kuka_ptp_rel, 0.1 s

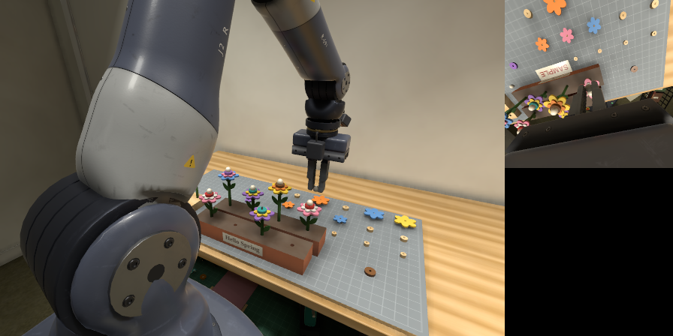R joints 8 32 94 0 54 -8, 479 -60 161, 0 0 -100, -1 -100 0, 13. Torso joints 542. Base. Camera -31 -192 421, 79 47 -39, 50 -86 -1

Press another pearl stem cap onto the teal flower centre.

PTP_REL {A1 -1.94, A2 -2.93, A3 2.26, A4 0.00, A5 0.65, A6 1.94}
GRIP(6.6)
